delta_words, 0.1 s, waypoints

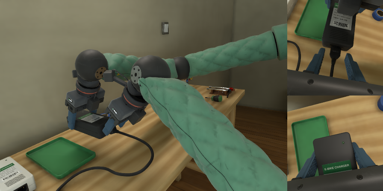R -224 255 599, -36 89 27, 60 0 80, 70. L -101 241 508, -53 75 39, 60 0 80, 46. Camera 354, -2 29 96, 100 7 0

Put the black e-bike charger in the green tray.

R up 1 near 1 tipnear 1 tipright 1 close 10 L right 5 up 9 near 6 tipaway 0
